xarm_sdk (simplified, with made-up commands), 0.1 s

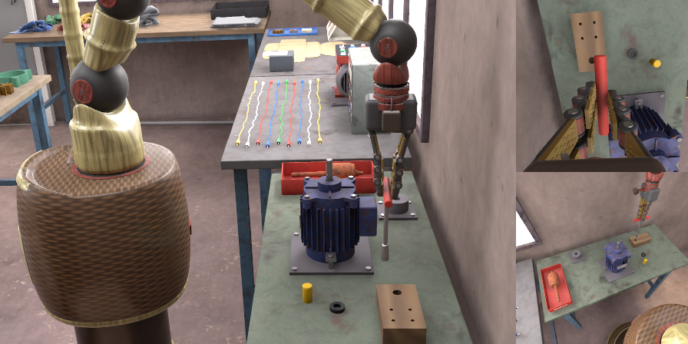R 574 -370 269, -1 1 -100, -95 31 1, 13. Base. Camera 153 -1464 796, 14 91 -39, 98 -18 -5
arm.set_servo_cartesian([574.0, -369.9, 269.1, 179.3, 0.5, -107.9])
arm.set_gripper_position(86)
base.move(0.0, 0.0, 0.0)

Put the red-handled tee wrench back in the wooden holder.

arm.set_servo_cartesian([589.2, -393.3, 244.6, 179.7, 0.1, -104.9])
arm.set_gripper_position(0)
base.move(0.2, 0.0, 0.0)
